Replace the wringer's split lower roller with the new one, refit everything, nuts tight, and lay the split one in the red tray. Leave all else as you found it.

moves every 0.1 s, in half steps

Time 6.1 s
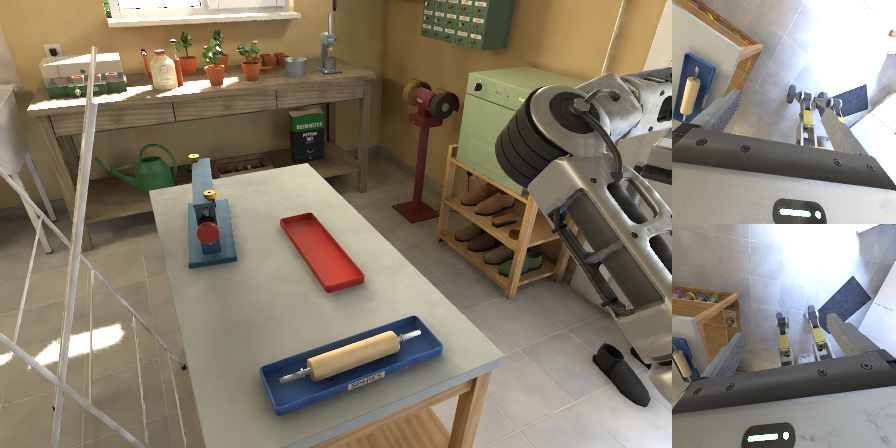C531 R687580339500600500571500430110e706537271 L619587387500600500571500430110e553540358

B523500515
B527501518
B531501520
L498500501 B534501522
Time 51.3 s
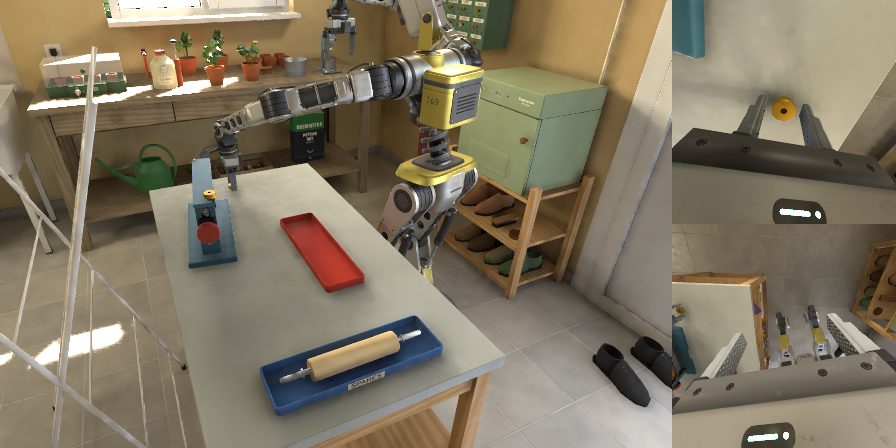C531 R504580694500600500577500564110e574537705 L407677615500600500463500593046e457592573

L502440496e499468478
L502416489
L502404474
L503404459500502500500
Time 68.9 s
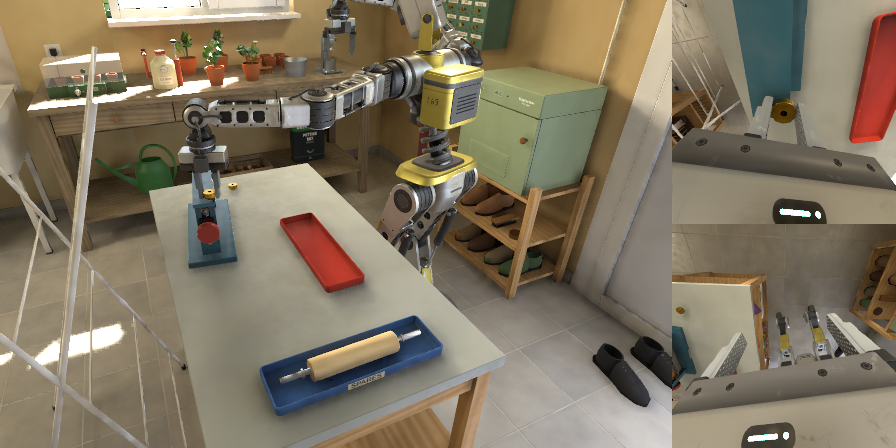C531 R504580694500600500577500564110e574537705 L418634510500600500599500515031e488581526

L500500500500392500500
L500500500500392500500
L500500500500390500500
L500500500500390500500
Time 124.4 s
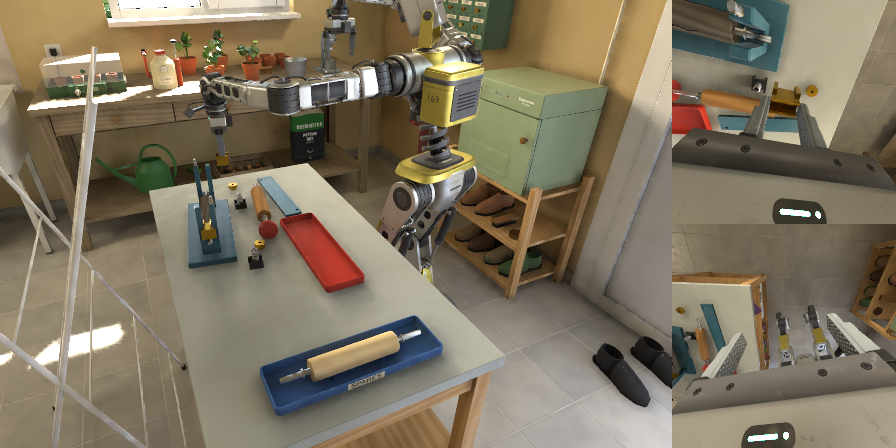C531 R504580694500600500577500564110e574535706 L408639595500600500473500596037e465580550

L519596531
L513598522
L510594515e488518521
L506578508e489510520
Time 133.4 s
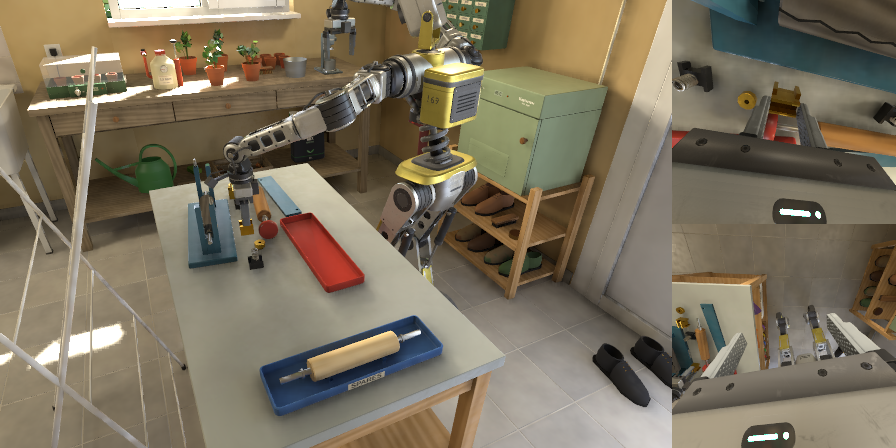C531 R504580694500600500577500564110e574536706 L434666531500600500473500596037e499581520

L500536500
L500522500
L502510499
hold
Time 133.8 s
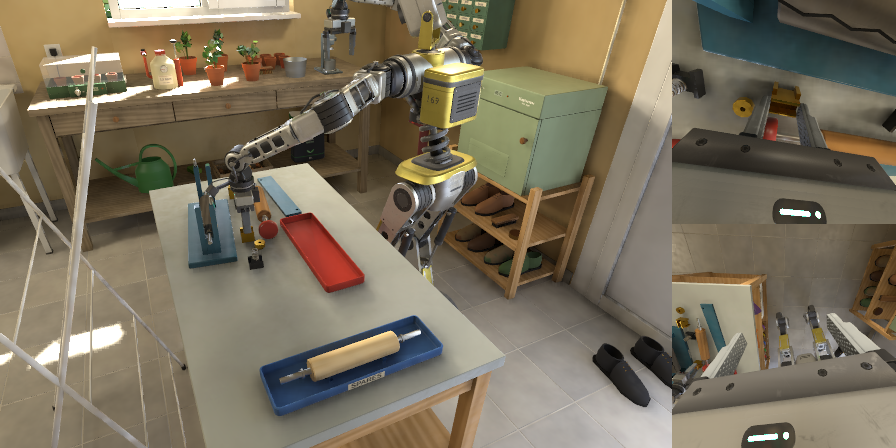C531 R504580694500600500577500564110e574536706 L434671531500600500473500596037e497582521

hold
L500500500500500500514
hold
hold
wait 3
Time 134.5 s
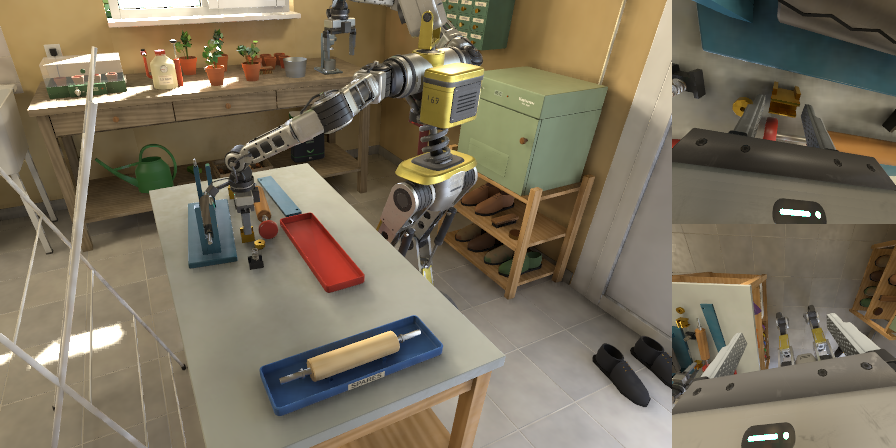C531 R504580694500600500577500564110e574536706 L434671531500600500473500596051e497582521

L500486500
L500468500500504500513e513500494
L500442500500518500500
L498418501500534500500
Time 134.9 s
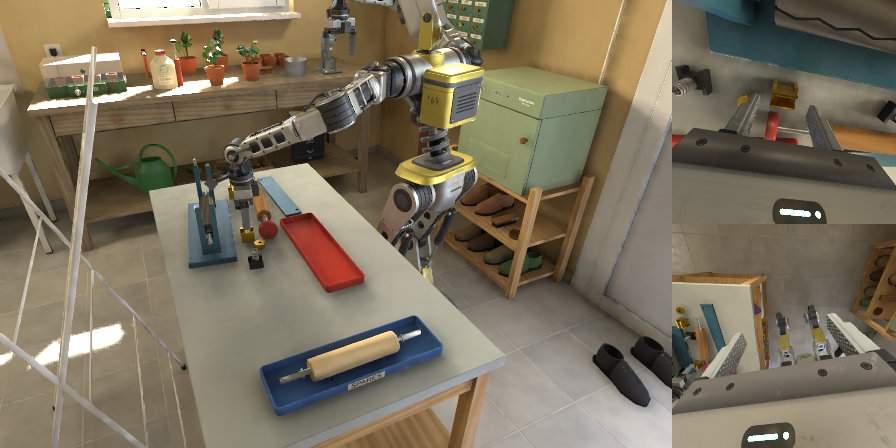C531 R504580694500600500577500564110e574536706 L434664531499600500479500598064e500581520

L493404505499548498500
L488402504499558498500
L482408505500562500500
L474416508500562500500
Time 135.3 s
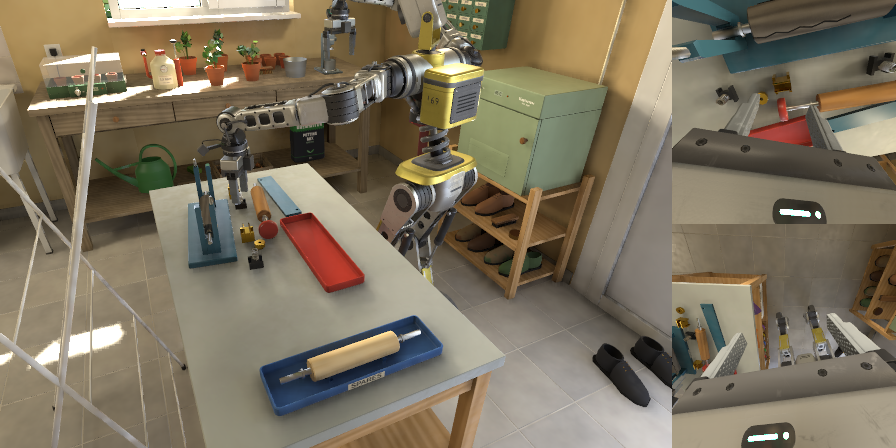C531 R504580694500600500577500564110e574536706 L432643532499600500520500598064e502576519

L460430513500562500500e468502513
L445448519500564497500
L433480523499564498500
L428516524500562500500
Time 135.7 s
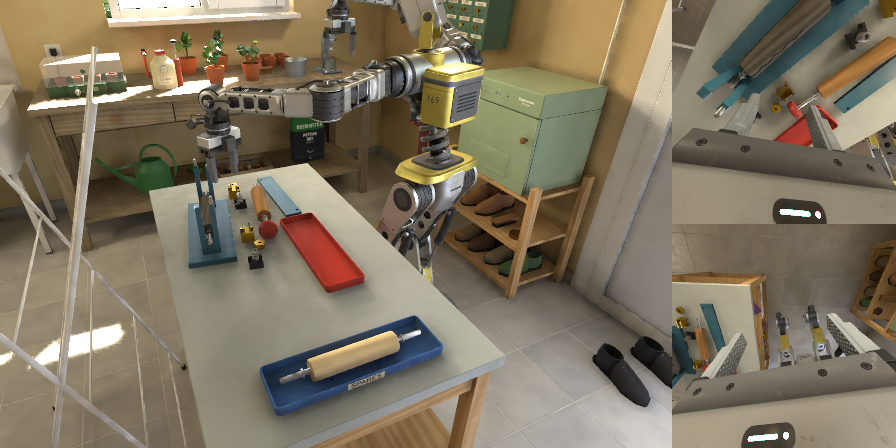C531 R504580694500600500577500564110e574536706 L420632536500600500563500578064e491576524

L432546521500562500500
L439566521500562500500
L451578517500556503500
L464580511500546503500
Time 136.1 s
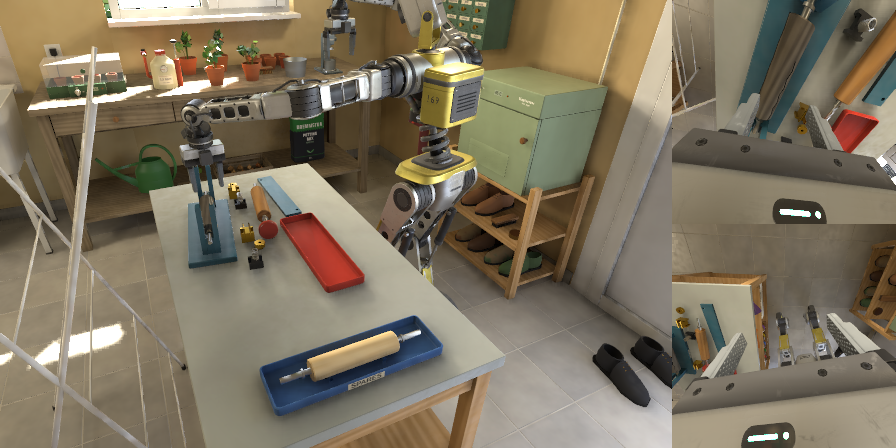C531 R504580694500600500577500564110e574536706 L407645541500600500591499542064e478578534

L479564505498532501500
L491542501500518500500
L497520500
hold
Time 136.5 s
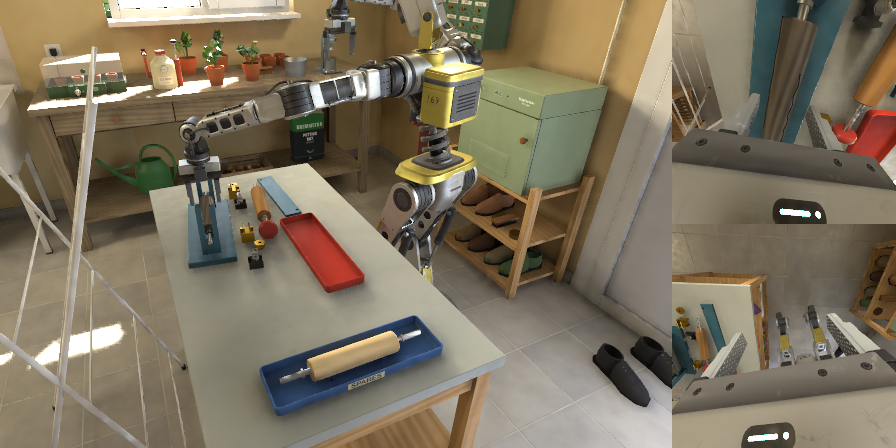C531 R504580694500600500577500564110e574536706 L404655541500600500596499527064e473579539

hold
L502512499
L500528500
L500544500498500501500
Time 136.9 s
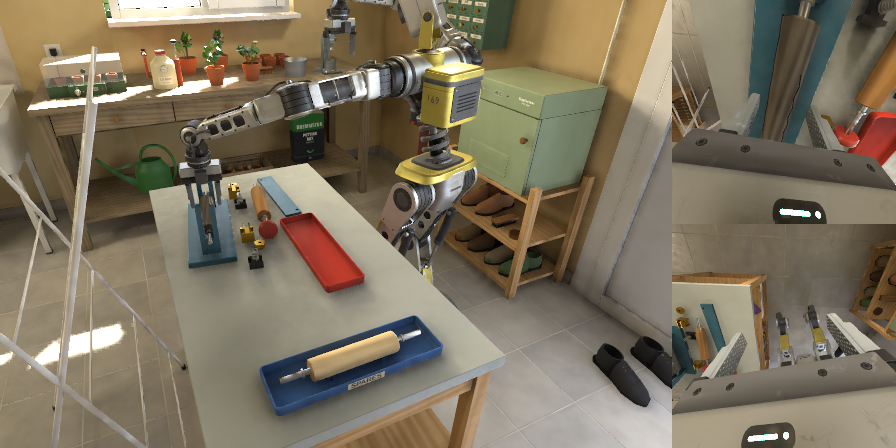C531 R504580694500600500577500564110e574536706 L404658541500600500596500527064e472580540

L500550500
L500540500
L500526500
L500512500
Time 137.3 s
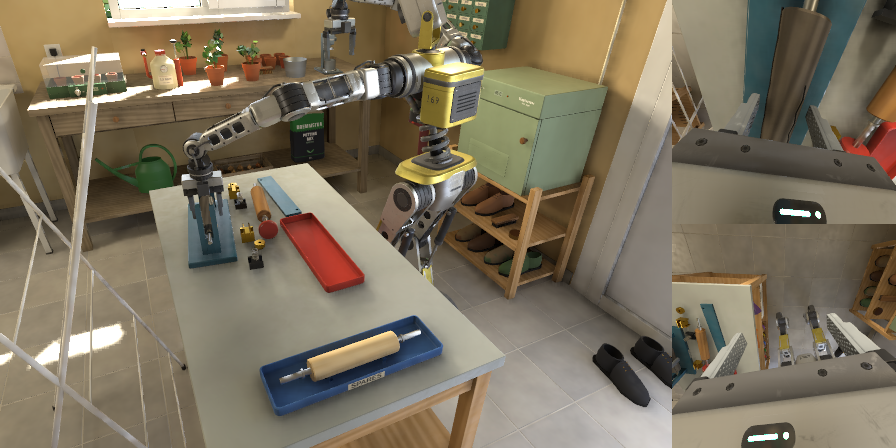C531 R504580694500600500577500564110e574536706 L404667541500600500596500527064e470581543

hold
hold
L500498500500500500460
L500500500500500500460
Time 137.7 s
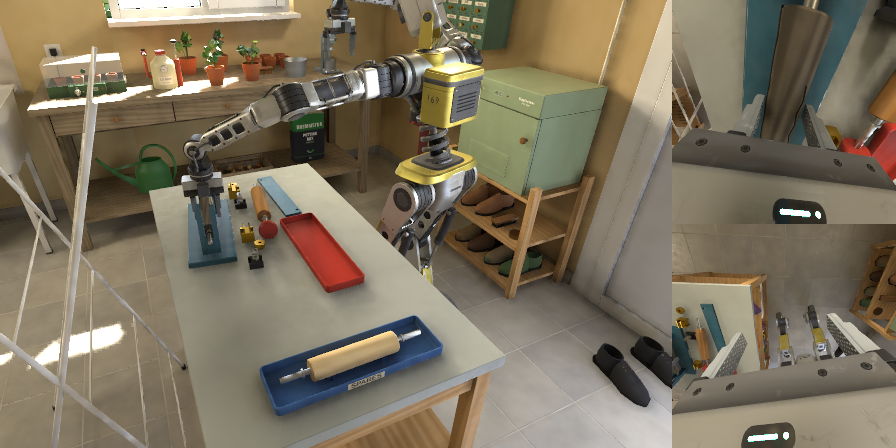C531 R504580694500600500577500564110e574536706 L404667541500600500596500527044e470581543

L500500500500500500460
L500500500500500500490
L500500500500500500490
L500500500500500500490
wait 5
L500488500
L500472500
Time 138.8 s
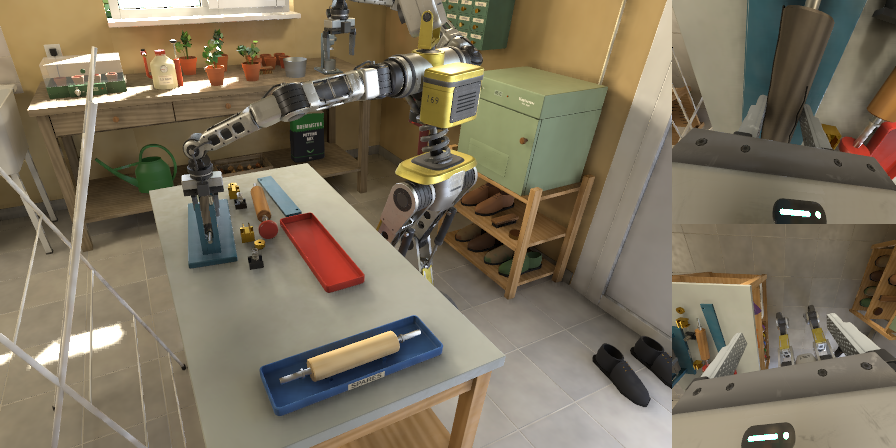C531 R504580693500600500577500564110e574536706 L404666541500600500596500527044e470581543

L500448500
L501424502
L500414500
L500412500
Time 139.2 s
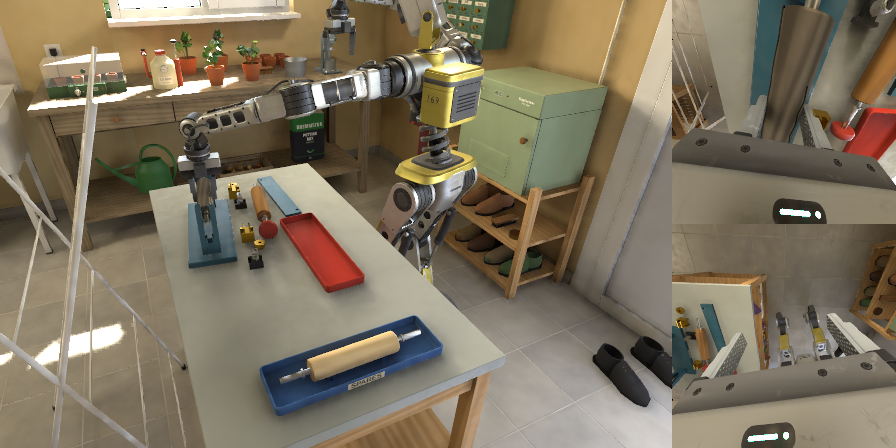C531 R504580694500600500577500564110e574536706 L404650541500600499596500527044e474579538

L500414500
L501416502
L501422502e503502493
L503432500e505506497
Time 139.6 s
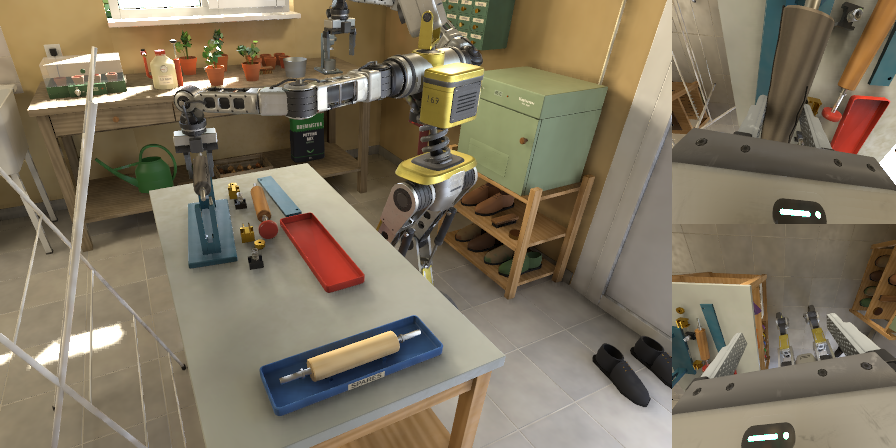C531 R504580694500600500577500564110e574536706 L405632541500600500596500527044e477578535

L520448493
L541462486500498500500
L566474475501494502500
L583484468503492500500
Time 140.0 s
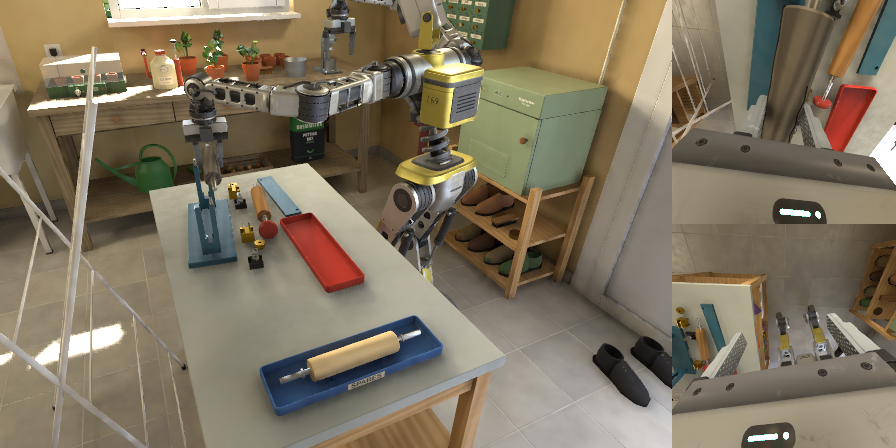C531 R504580694500600500577500564110e574536706 L415625537499600500595501530044e485578529

L593492466502492499500
L595498468500492497500
L596502466500490500500e592508460
L593504466500490500500e594516470
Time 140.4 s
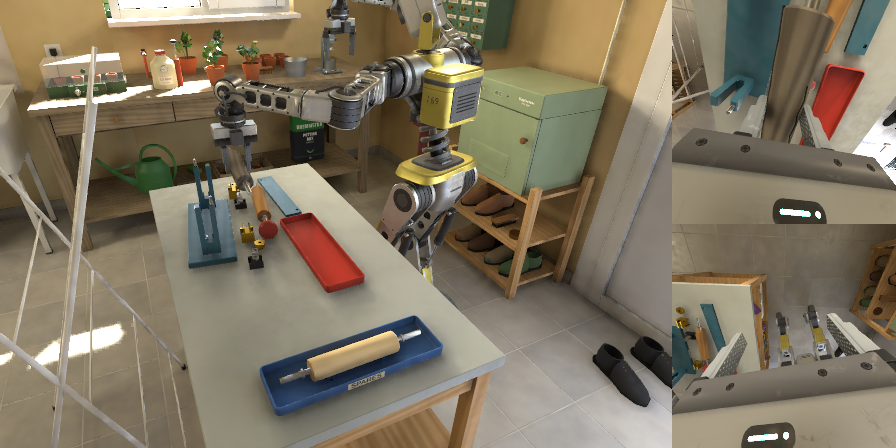C531 R504580694500600500577500564110e574536706 L436625529499600500593501537044e505579518

L589504467502492499500
L580506471502494499500
L559504480
L536500489499498498500
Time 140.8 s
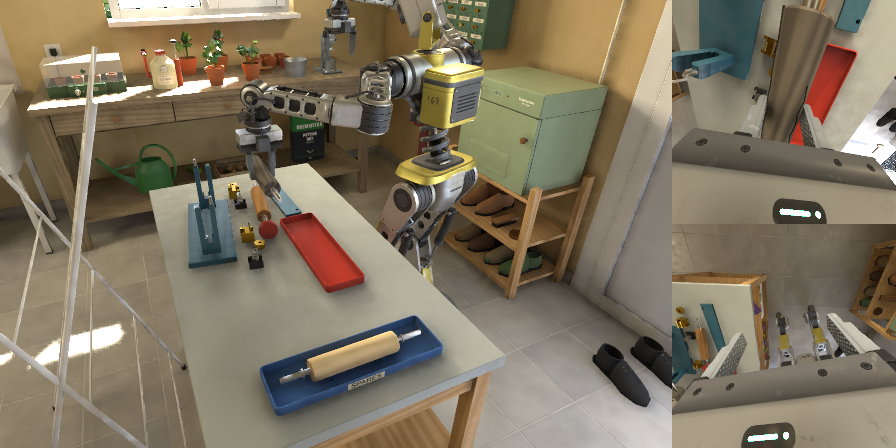C531 R504580693500600500577500564110e574536706 L451626524499600500592501540044e522581514

L514498495
L503498498
L500498500
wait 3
L498496501 B499500500
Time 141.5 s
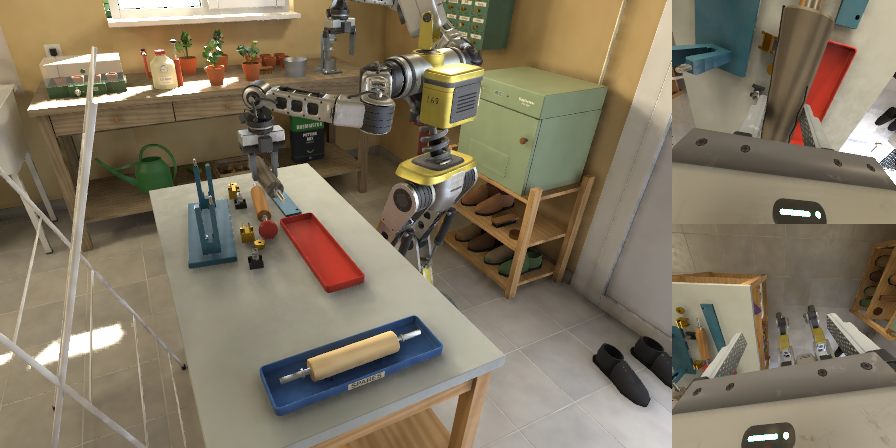C531 R504580693500600500577500564110e574536706 L452627524500600500591500540044e523580514

L498496504
L498498504 B498500500
L498498504 B497500500
L496496505 B496500499
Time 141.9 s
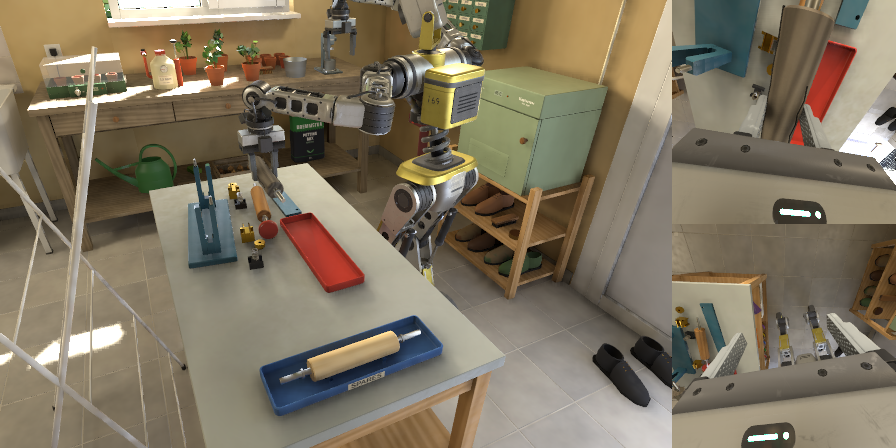C531 R505580693500600500577500564110e575536705 L452627524500600500591500540044e523580514

L496496505 B496500499
L496496508 B495500500
L494498509 B495500500
L493498507 B494500499
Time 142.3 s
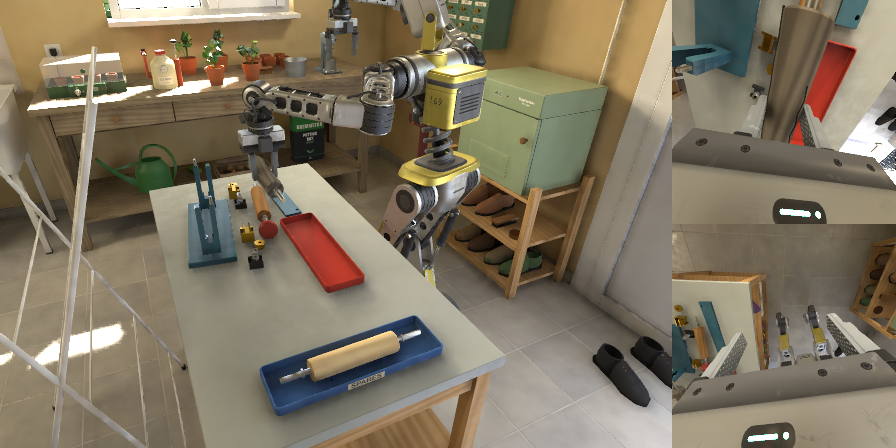C531 R506580691500600500577500563110e576536703 L452627524500600500592500540044e523580512

L491496509 B494500499
L493496510 B493500500
L493496510 B493500500
L493498510 B492500499
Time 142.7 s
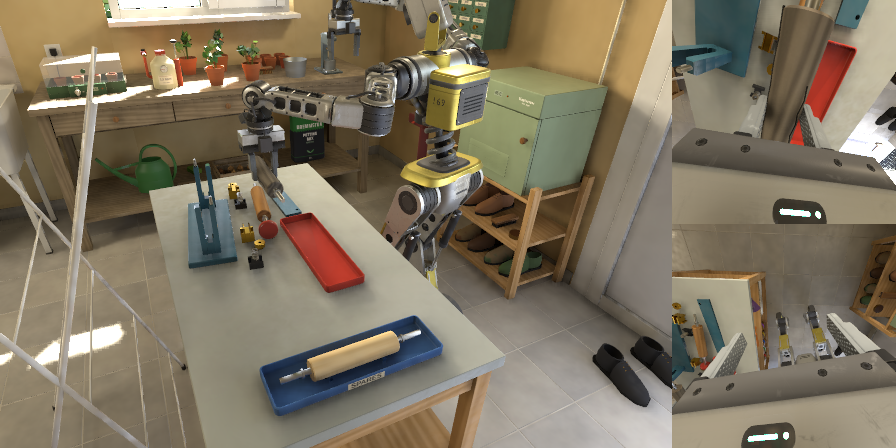C531 R508580689500600500577500563110e578536701 L452627524500600500592500540044e523580510

R501500502 L490498514 B491500499
L489496515 B491500499
L490496514 B490500499
L489496515 B490500499
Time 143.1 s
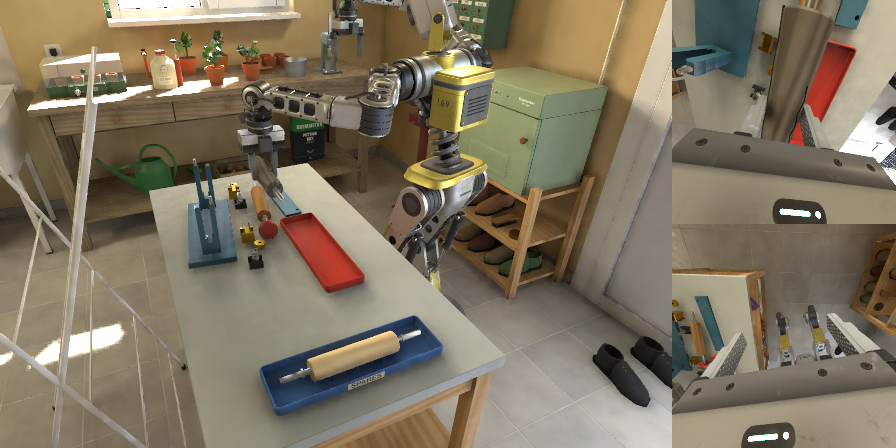C531 R511580686500600500578500563110e581536698 L452627524500600500592500540044e522580508

L489498515 B489500499
L488498514501498502500 B489500499
L487496516 B488500499
L485496518 B488500499
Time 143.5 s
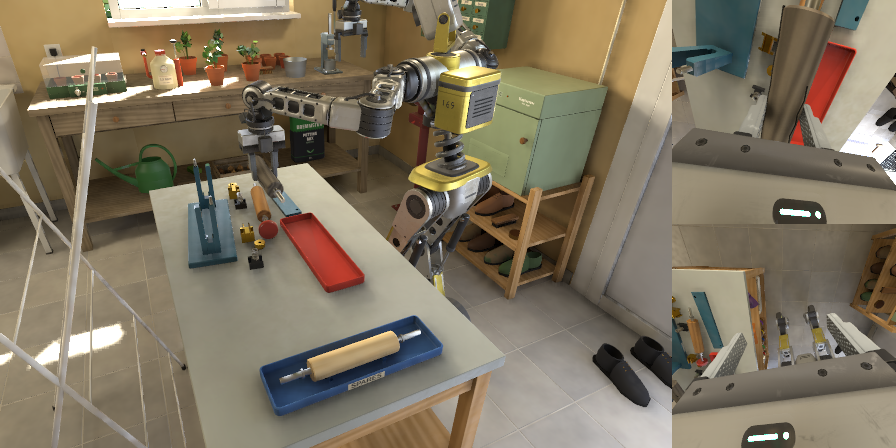C531 R515580682500600500578500563110e585536694 L452627524499600500592500540044e522580505

L485496518e477504506 B488500499
L485498518e477504506 B487500499
L487498519e477500506 B486500499
L487496519e476498507 B486500499
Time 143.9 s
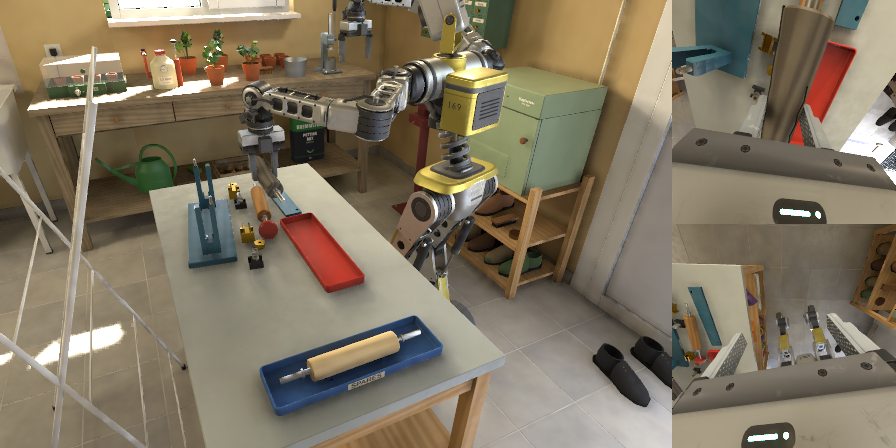C531 R519580678500600500578500563110e589536690 L452627524500600500592500540044e521580502

L484496519e480500507 B486500499
L483496522500498500500 B486500499
L483498522 B485500498
L483496522 B485500498
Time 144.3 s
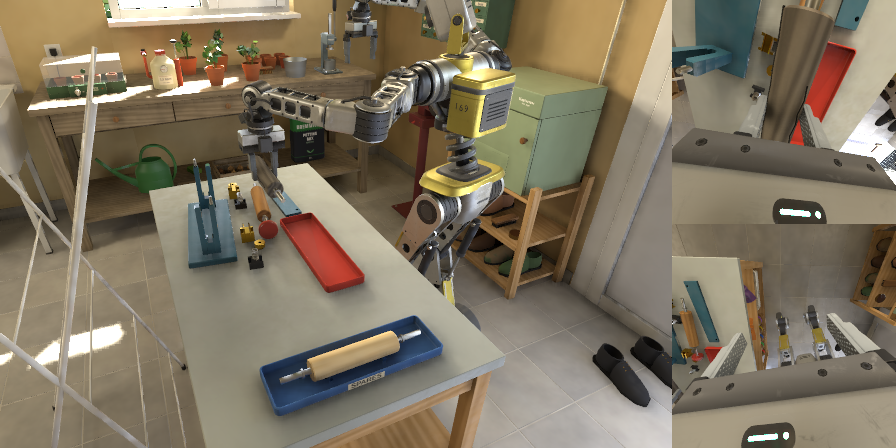C531 R523580673500600500578500562110e593536685 L452627524500600500591500540044e519580499

L483496522 B485500499
L482496523 B484500499
L481498521 B484500499
L482496523 B484500498
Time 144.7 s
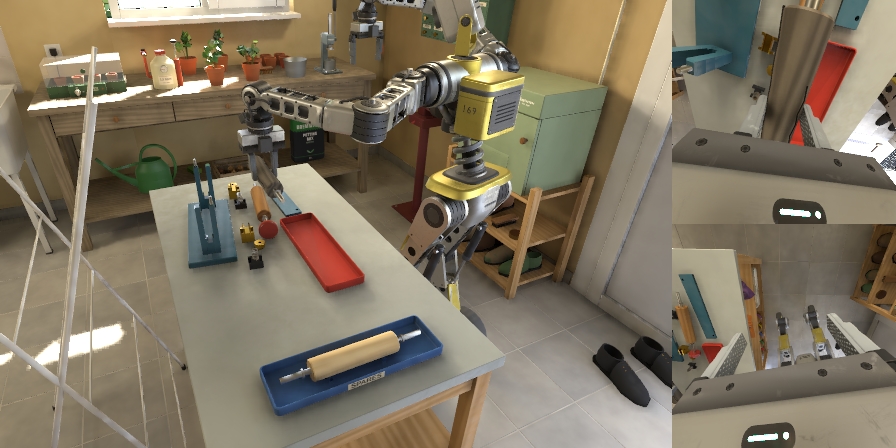C531 R528580668500600500578500562110e598536679 L452627524500600500592500540044e518579496

L482496523 B484500498
R501500502 L480496524 B483500498
L482496523500498500500 B483500499
L482498523 B483500499
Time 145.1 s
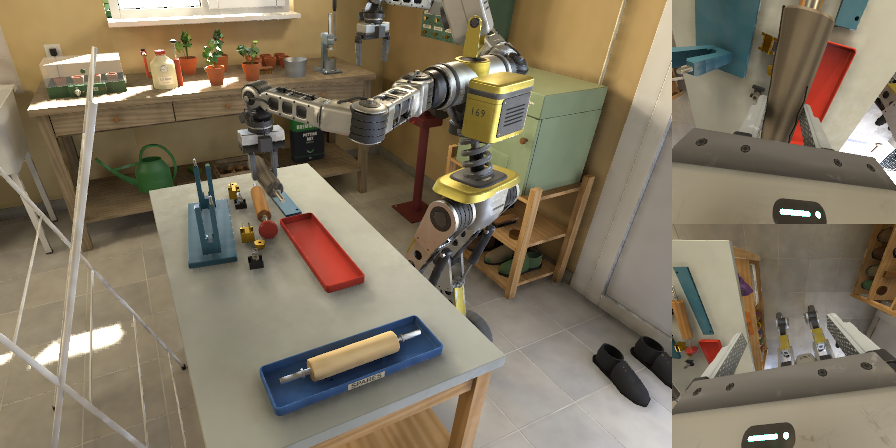C531 R533580663500600500579500562110e603536674 L452627524500600500591500540044e517579493

L482498523 B483500499
L481496525 B483500498
L481496525 B483500498
L480496524 B483500499
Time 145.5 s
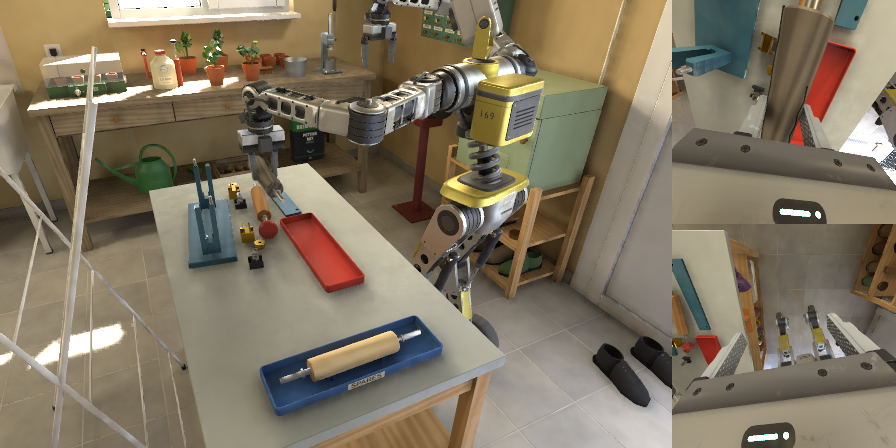C531 R538580657500600500579500561110e608536668 L452627524500600500592500540044e516578491

L480496524 B482500499
L480496524500498500500 B482500498
L481496525 B483500498
L481496525 B483500499
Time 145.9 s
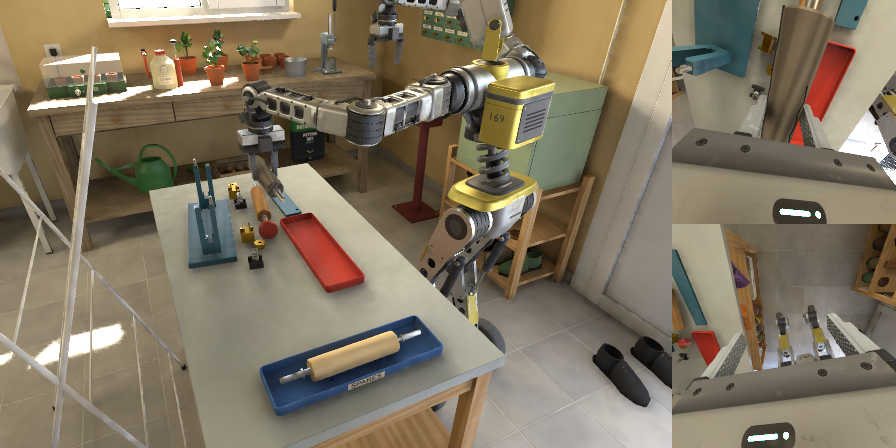C531 R543580651500600500579500561110e613536662 L452627524500600500592500540044e515578489

L480498524 B483500499
L481498521 B482500498
L480496524 B482500498
L481496525 B483500499
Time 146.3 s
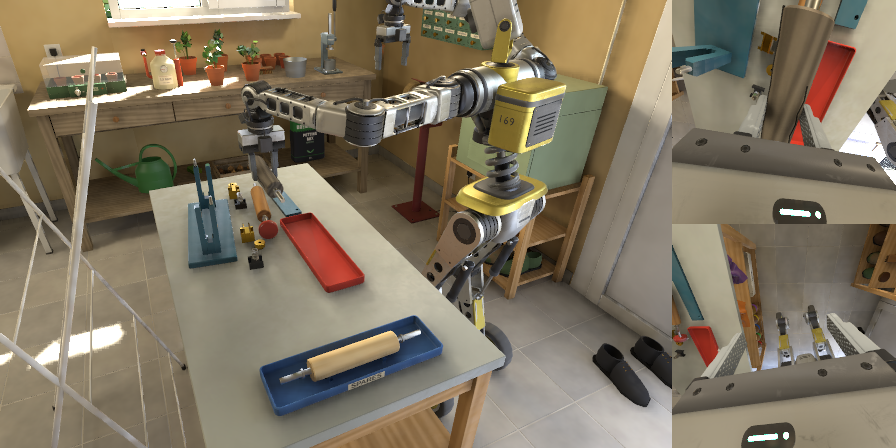C531 R548580646500600500580500560110e618536656 L452627524500600500592500540044e515578488

L482496523501498502500 B484500499
R500500500 L482498523 B484500498
L482496523 B483500498
L482496523 B483500499
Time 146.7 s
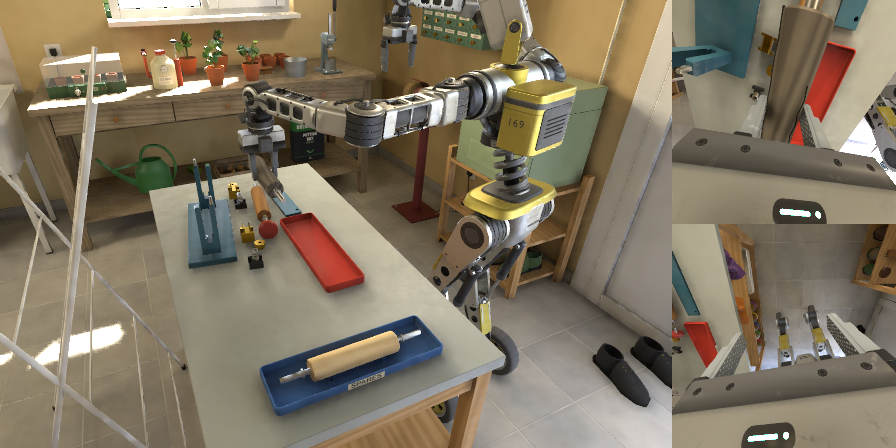C531 R553580640500600500580500560110e623536650 L452627524500600500592500540044e515578487

L482496523 B484500499
L482496523 B484500498
L482496523 B484500498
L483496522500498500500 B485500499
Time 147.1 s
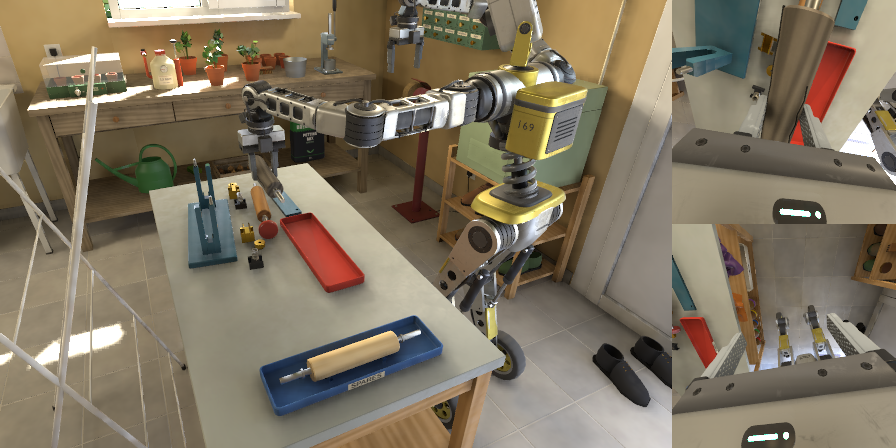C531 R557580635500600500580500560110e628536644 L452627524500600500592500540044e515578487

L484498519 B485500499
L484498519 B485500499
L485496520 B486500499
L485496520 B486500499
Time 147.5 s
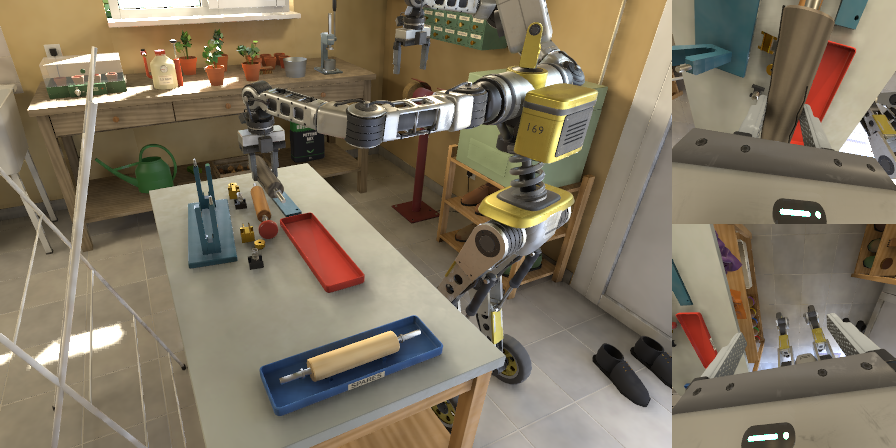C531 R562580630500600500580500560110e632536639 L452627523500600500592500540044e515579488

L485498520 B486500499
L485496518 B487500498
L485496518 B487500498
L485496518 B487500499
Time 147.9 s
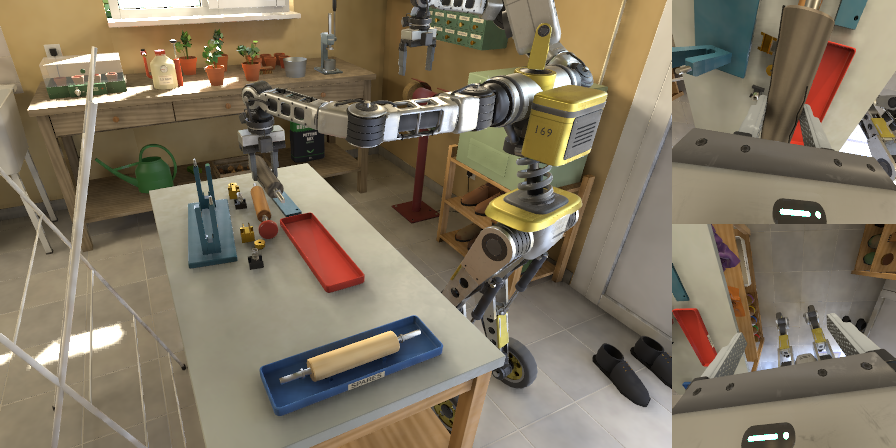C531 R565580625500600500581500559110e636536634 L452627524500600500592500540044e516579489

L488496514498498501500 B488500499
L488496514 B489500499
R500500500 L487496516 B489500499
L489496515e492496523 B489500499
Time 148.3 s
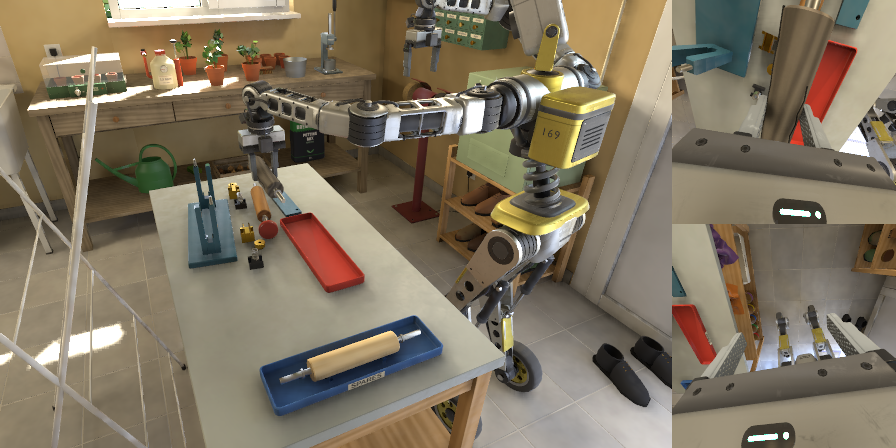C531 R568580622500600500581500559110e639536630 L452627523500600500591500540044e516579491

Re500500500 L490496514e494492519 B490500499
L491498511 B491500500
L491496511 B491500500
L491496511500498500500 B491500499
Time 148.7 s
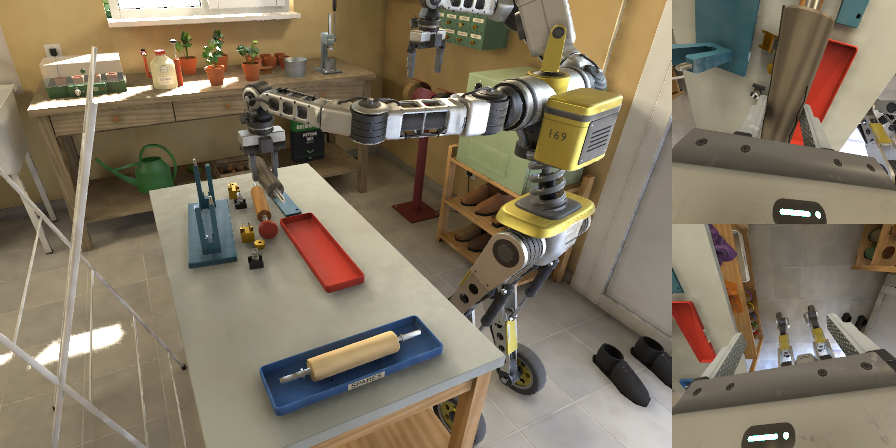C531 R571580618500600500581500559110e642536626 L453627523500600500591500540044e518578491

L492496513 B492500499
L492496513500500500500 B493500499
L493498510 B493500499
L493498507 B494500499
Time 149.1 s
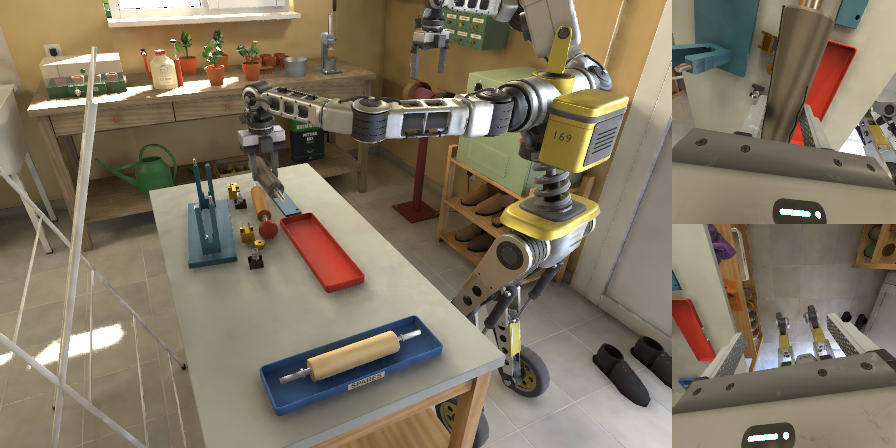C531 R573580616500600500581500558110e644536624 L453627523500600500591500540044e518578494

L496496505 B495500500
L495496506 B495500500
L495496506 B495500500
L496496505 B496500500
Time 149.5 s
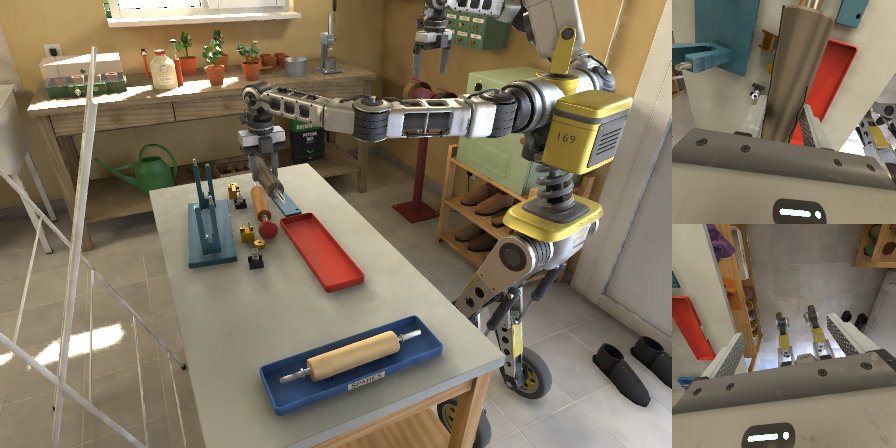C531 R575580614500600500581500558110e646536622 L453627523500600500591500540044e519578495

L498496504 B497500500
L498496504 B498500499
B498500499
L500496503
